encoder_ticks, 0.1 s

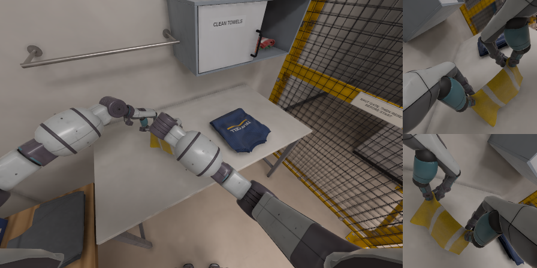R joints 42 3 -51 101 -8 -99 58, 633 140 162, 6 -1 -100, 98 -18 6, 3, tips 21 42 153, 28 65 155, 6 65 154. L joints 51 55 -50 97 72 -51 -11, 701 279 163, 4 -4 -100, -75 66 -5, 1, tips 21 -44 154, 29 -65 155, 5 -65 154. Torso joints 560. Base. Head 0 48. Camera 118 0 759, 67 0 -74, 0 -100 0
2521,2077,1463,3195,1955,917,2712,3,21,42,153,28,65,155,6,65,154,2630,2672,1476,3147,2868,1464,1920,1,21,-44,154,29,-65,155,5,-65,154,560,0,0,2048,2048,2593

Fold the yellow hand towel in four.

2529,2083,1462,3184,1947,931,2707,0,25,76,139,29,41,144,7,55,149,2633,2659,1479,3132,2861,1479,1910,0,25,-79,139,28,-40,144,6,-56,148,560,0,0,2048,2048,2592
